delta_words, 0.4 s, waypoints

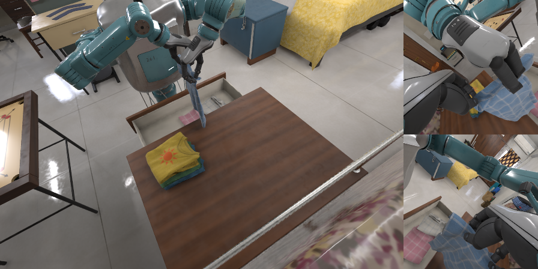R -116 409 626, 0 100 0, 86 0 51, 0, tips 16 44 122, 22 58 124, 4 60 124. L -73 409 545, 0 100 0, 86 0 51, 0, tips 17 -45 121, 22 -58 125, 4 -58 124. Base. Camera 1430, -10 81 58, 99 12 0

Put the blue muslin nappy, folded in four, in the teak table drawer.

R left 38 up 5 away 56 tipaway 0 close 1t501516493i499487495m500493497 L left 38 up 5 away 56 tipaway 0t501483492i499515494m500505498 B500500500
